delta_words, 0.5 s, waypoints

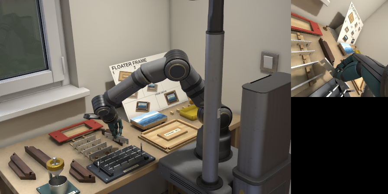R -147 665 1272, 1 100 4, 40 -4 92, 0, tips 13 34 105, 18 46 105, 4 46 106. Base. Camera 749, -1 36 93, 100 4 0

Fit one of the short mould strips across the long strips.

R right 74 down 10 near 43 cw 26 tipright 1t501511496i499494497m500496498 B500500500
